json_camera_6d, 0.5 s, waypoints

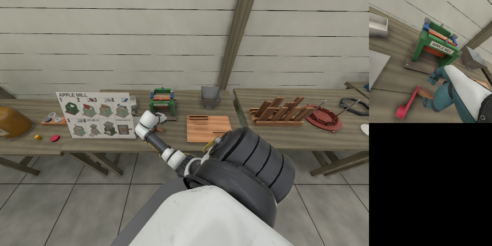R -179 11 838, -13 58 80, 32 -74 59, 42, tips 15 18 124, 24 75 125, 6 75 125, -10 40 66, -21 39 59. Base. Head -50 51. Camera 1495, 1 -62 -79
{"arm": {"position": [-0.179, 0.011, 0.838], "rotation": [-0.939, -0.333, 0.085, 0.317, -0.743, 0.589], "gripper": 0.042, "thumb": [0.015, 0.018, 0.124], "index": [0.024, 0.075, 0.125], "middle": [0.006, 0.075, 0.125], "ring": [-0.010, 0.040, 0.066], "little": [-0.021, 0.039, 0.059]}, "base": [0.000, 0.000, 0.000], "head": [-0.880, 0.895]}

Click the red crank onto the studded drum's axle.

{"arm": {"position": [-0.176, 0.015, 0.847], "rotation": [-0.920, -0.377, 0.107, 0.367, -0.731, 0.575], "gripper": 0.042, "thumb": [0.014, 0.018, 0.124], "index": [0.024, 0.075, 0.125], "middle": [0.006, 0.075, 0.125], "ring": [-0.010, 0.041, 0.065], "little": [-0.021, 0.039, 0.059]}, "base": [0.000, 0.000, 0.000], "head": [-0.878, 0.894]}
